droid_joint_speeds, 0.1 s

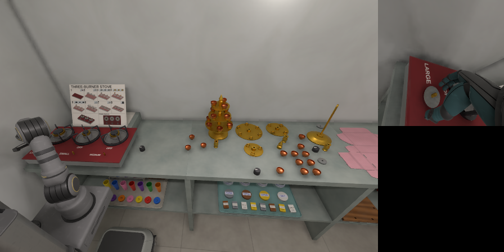R joints -23 20 36 108 -45 25 44, 353 394 962, 1 -1 -100, 71 70 1, 57, tips 12 4 104, 18 74 105, 3 74 105. Torso joints 533. Base. Camera -296 -593 1678, 78 9 -61, 8 -100 -4

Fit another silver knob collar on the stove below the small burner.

[0.67, -0.69, 0.27, 0.47, 0.84, -0.05, -0.58, 0.27, 0.000, 0.000, 0.000, 0.000, 0.000, 0.000, 0.000, 0.000, 0.000, 0.000, 0.000, 0.000, 0.00]
